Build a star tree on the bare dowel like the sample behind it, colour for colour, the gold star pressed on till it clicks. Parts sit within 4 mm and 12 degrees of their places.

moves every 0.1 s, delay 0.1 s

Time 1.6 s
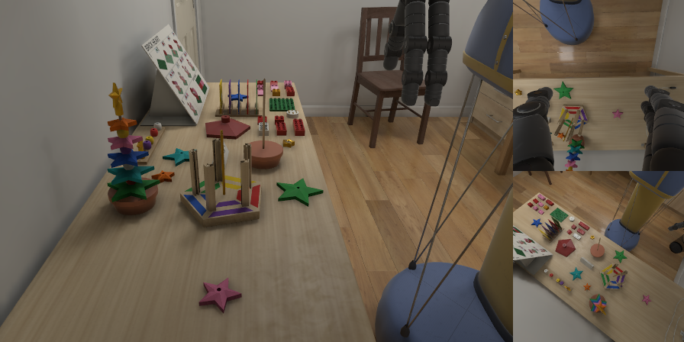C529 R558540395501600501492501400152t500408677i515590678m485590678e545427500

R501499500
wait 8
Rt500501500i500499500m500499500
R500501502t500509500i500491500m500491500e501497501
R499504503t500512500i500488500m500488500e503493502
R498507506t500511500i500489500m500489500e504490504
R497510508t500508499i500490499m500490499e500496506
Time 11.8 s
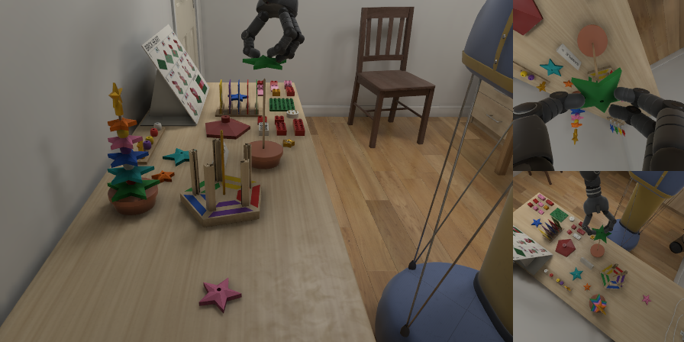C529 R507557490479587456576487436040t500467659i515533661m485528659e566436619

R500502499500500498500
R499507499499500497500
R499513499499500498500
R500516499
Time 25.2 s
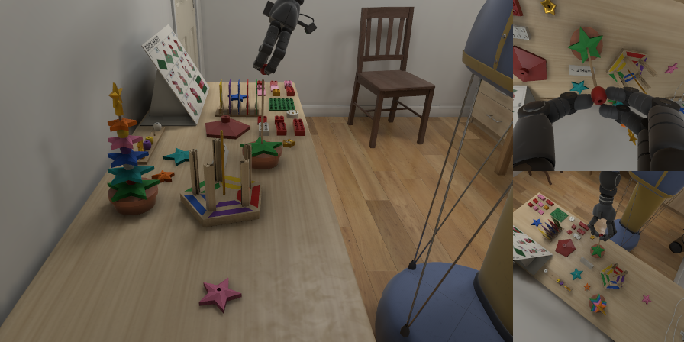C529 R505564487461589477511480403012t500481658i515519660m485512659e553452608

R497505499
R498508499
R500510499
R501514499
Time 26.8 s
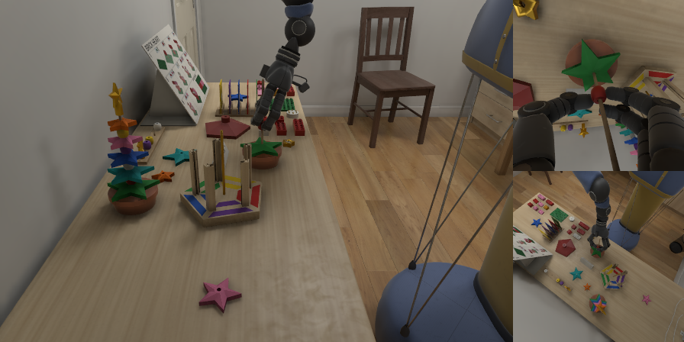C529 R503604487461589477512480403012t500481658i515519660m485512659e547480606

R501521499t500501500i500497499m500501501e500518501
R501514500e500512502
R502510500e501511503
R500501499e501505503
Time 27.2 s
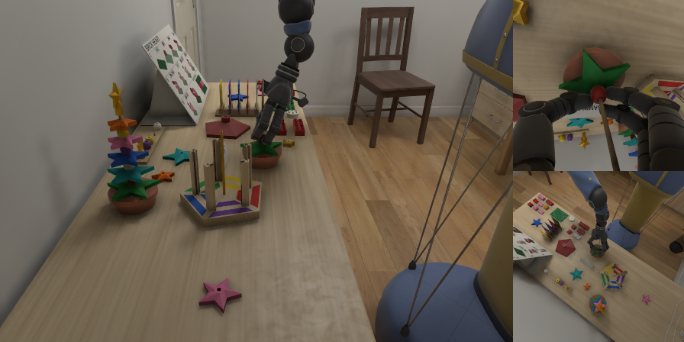C529 R503611487461589477512480403012t500481659i515519660m485513660e546485605

Re501502502
hold
R501499499
hold
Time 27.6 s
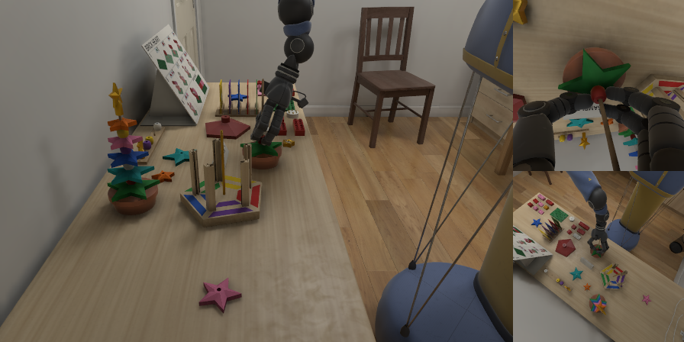C529 R503612487461589477512480403012t500481659i515519660m485513660e546486605

hold
Rt500501500i500498500
Rt500500499i500499500
Rt500498500i500502500m500502500
Rt500497500i500503500m500503500
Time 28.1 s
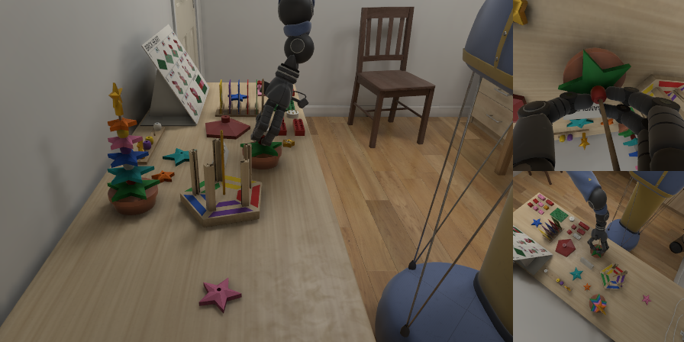C529 R503611487461589477512480403013t500481659i515519661m485513660e546485605

Rt500496500i500504500m500505500
Rt500495500i500505500m500509500
Rt500497500i500501499
Rt500499500
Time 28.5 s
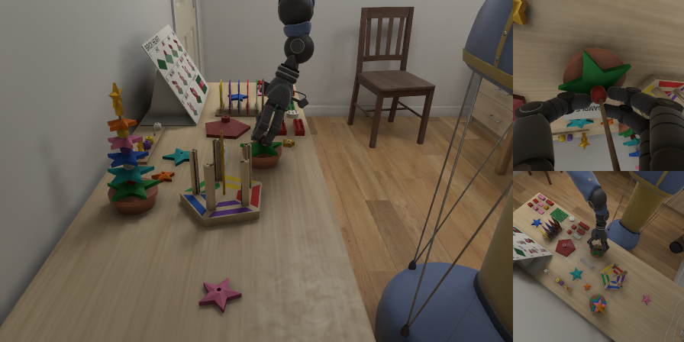C529 R503611487461589477512480403021t500476659i515523661m485518660e546485605

hold
hold
hold
hold
R501490499t500492500i500508500m500508500
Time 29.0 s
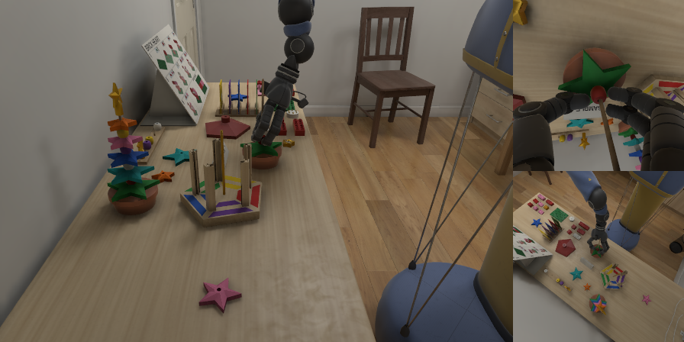C529 R503611487461589477512480403025t500475659i515523660m485523660e546485605

R501479499t500488500i500511500m500512500
R499467497501503501500t500490500
R498460495501505502500i500506500m500506500e496472491
R491457493502506502500
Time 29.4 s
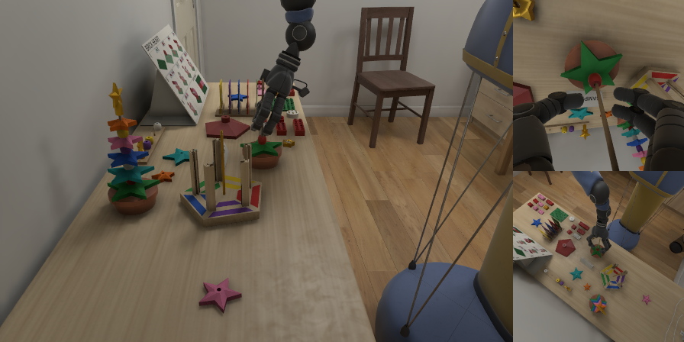C529 R503599486458588479508481402046t500465659i515533660m485534660e546477604

R483457495503507502500
R473461500503507502500
R465467505502507502500e499477492
R459474510502505502500
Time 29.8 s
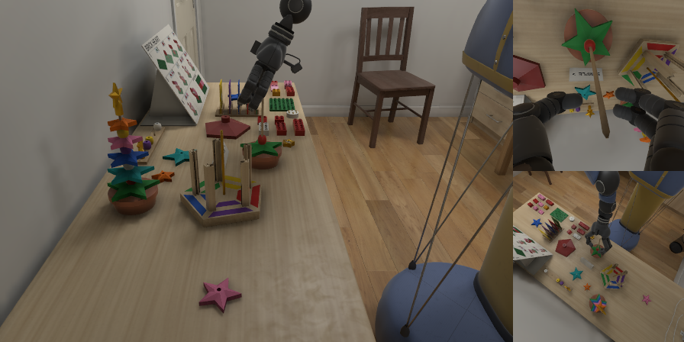C529 R491582487454588486499484401048t500464659i515534660m485535660e544464598

R455481512501503501500
R453492512e501501502
R454501511
R457513507501500501500
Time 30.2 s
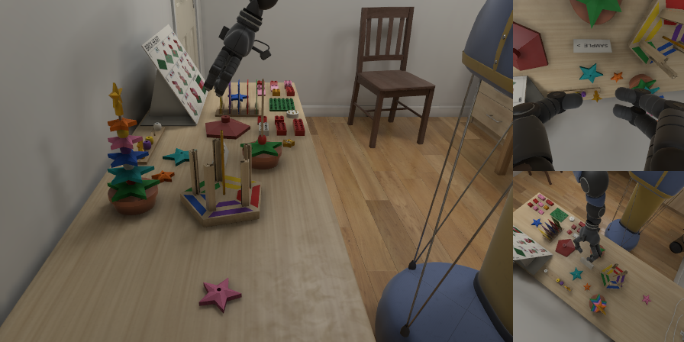C529 R470579492454588488496485401048t500464659i515534660m485535660e544463598

R461525505
R467535501e491527489
R474541499e491530488
R481545498e492532488
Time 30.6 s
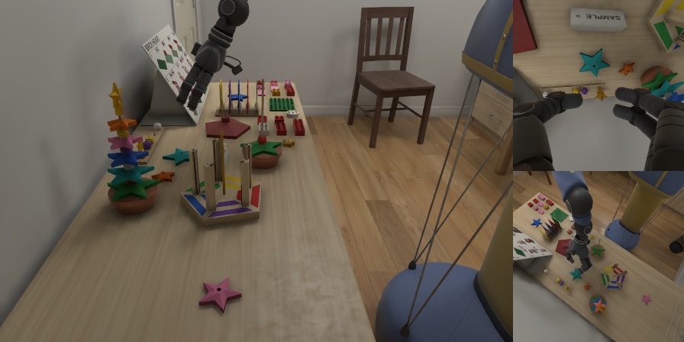C529 R454593494454588489496485401048t500464659i515534660m485535660e540474593

R488547498e493534489
R494541497e496531493
R498531498e497525496
R501521498e498517498
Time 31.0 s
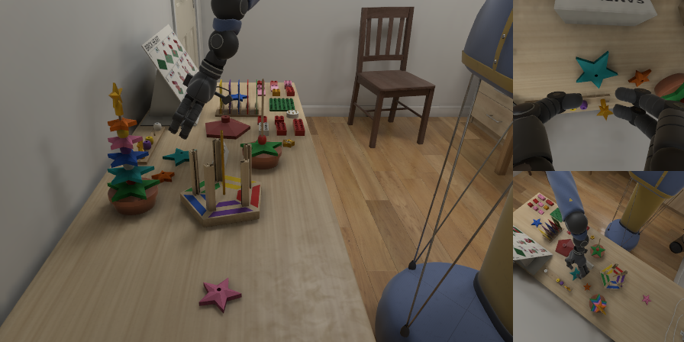C529 R450609493454588489496485401048t500464659i515534660m485535660e538483589

R503516498e499514497
R500504499
hold
hold
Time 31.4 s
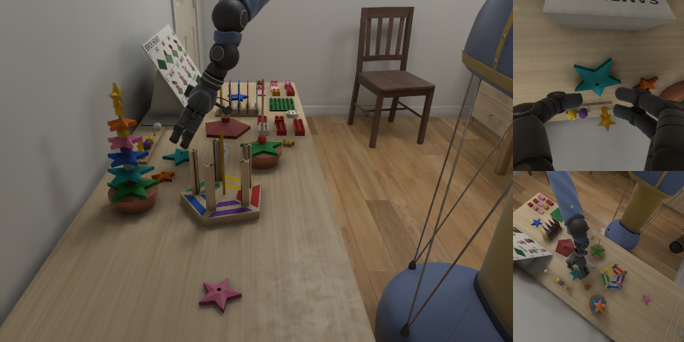C529 R450615493453588489496485401048t500464659i515534660m485535660e538488588

hold
R501507499500499500500
R501515499
R501518500500499500500
R501515499
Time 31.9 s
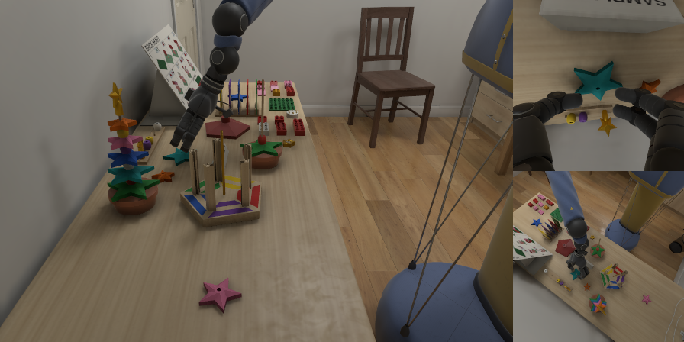C529 R450620493453588488497485401048t500464659i515534660m485535660e538492588

R501511499
R501507499
Re500502499
hold
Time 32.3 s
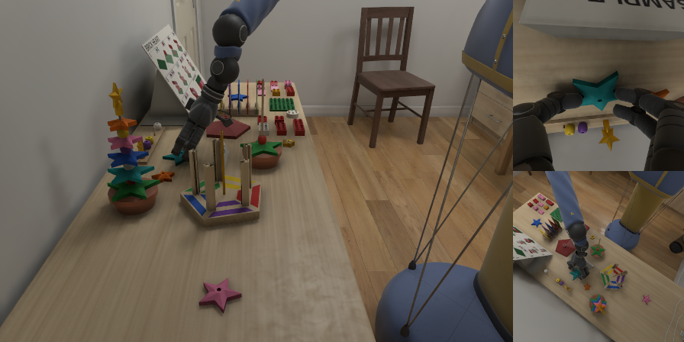C529 R450625493453588488497485401048t500464659i515534660m485535660e538494587

hold
Rt500504500i500496500m500496500
R501499499t500512500i500488500m500488500
Rt500511500i500488500m500488500
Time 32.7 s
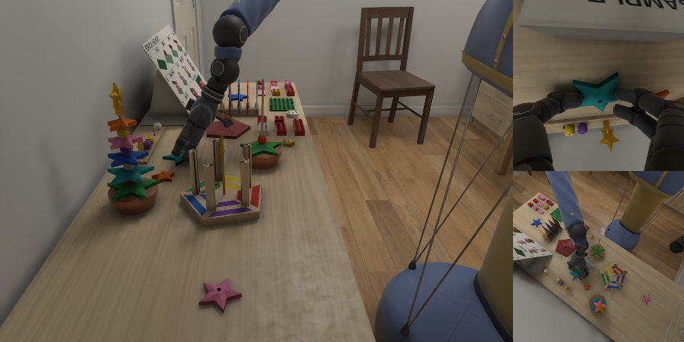C529 R450625493453588488497485401044t500466659i515533660m485533660e538494587

Rt500501500i500499500m500498500
Rt500501497i500498498m500504499
Rt500503496i500497497m500504499
hold
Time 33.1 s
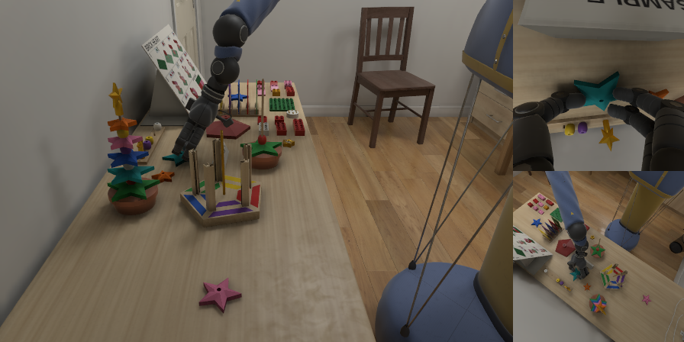C529 R450625493453588488497485401039t500468659i515531660m485528660e538494587

R501500499t500505499i500495499m500499500
hold
hold
R501490499
R503478499500499501500e501487503
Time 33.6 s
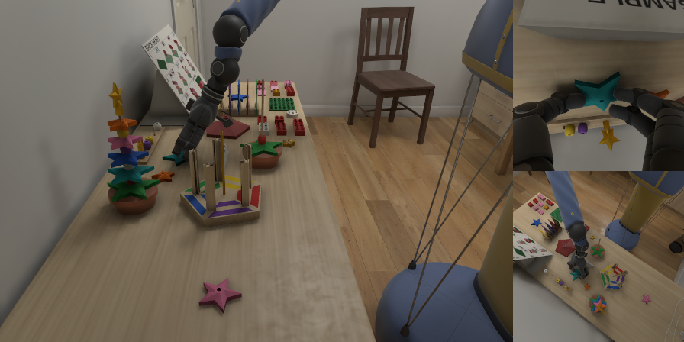C529 R451625493453588488497485401037t500470659i515532660m485528659e538494588

R509465499500496501500e503476512
R517457498500492500500e506473518
R522453498500487499500e511470523
R526452498501483500500e514469526
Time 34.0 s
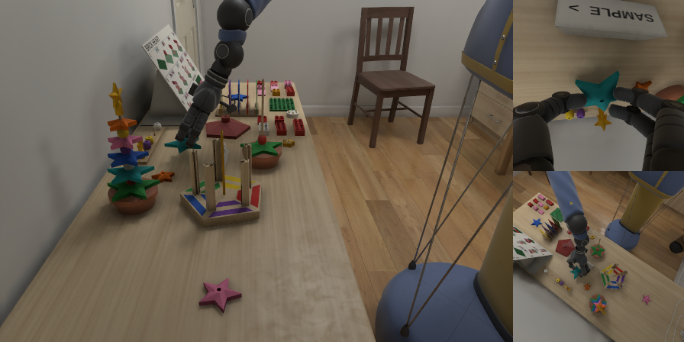C529 R454612493453587485504485401037t500470659i515531660m485528659e540485593

R528452499501481500500e516470527
R529452499500481499500e518470527
R529452498500481499500e519470526
R530453498500481499500e519473524
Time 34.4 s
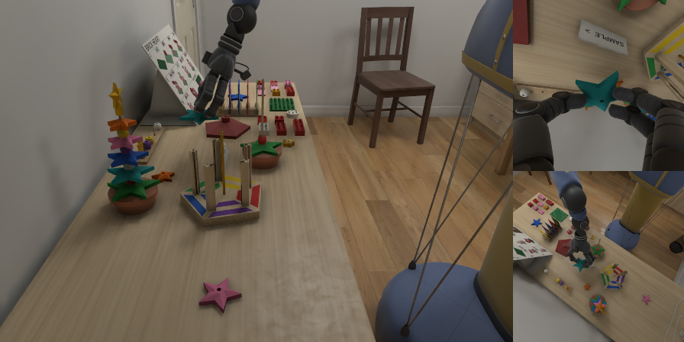C529 R468588492460587472533485407036t500471659i515531660m485528659e549466607

R532454498500481499500e519476522
R534457498500481499500e520475521
R537460497500481499500
R540463496500482499500
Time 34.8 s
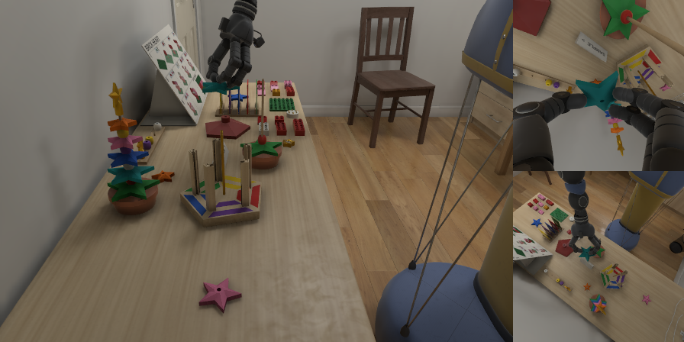C529 R482569492469587462558485420036t500471659i515531660m485528659e558455616

R543469494500483499500
R543476493500486499500e514487512
R535487494501491499500m500499500
R525495495
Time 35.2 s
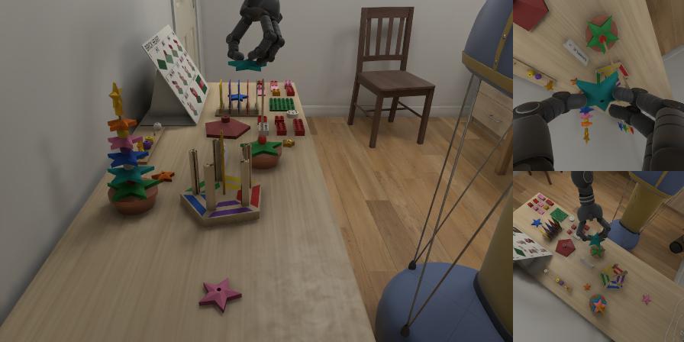C529 R500557490479587456575485435036t500471659i515531660m485528659e564448622

R514503497500499499500i500495499
R506506498
R502504499m500499500
Rt500503499i500495498
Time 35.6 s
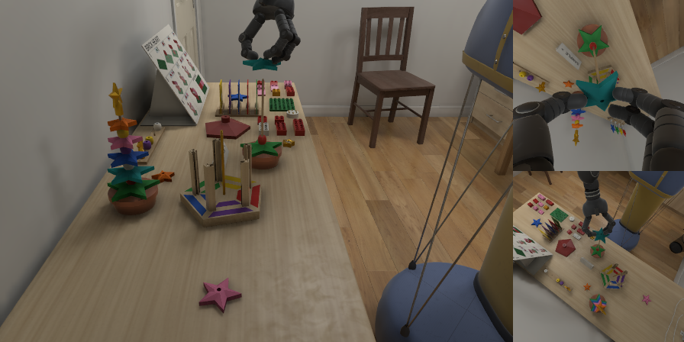C529 R505558489480587456576485436035t500471659i515530661m485527659e564449622

R501499499
hold
hold
R501502499500500499500
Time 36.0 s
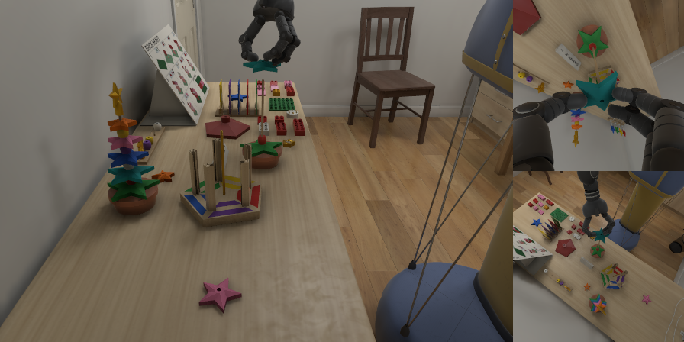C529 R505559489480587456576485436034t500471659i515530660m485526659e564450622

R501506498500501498500
R501511498500501498500
R501515499e497509500
R501514499
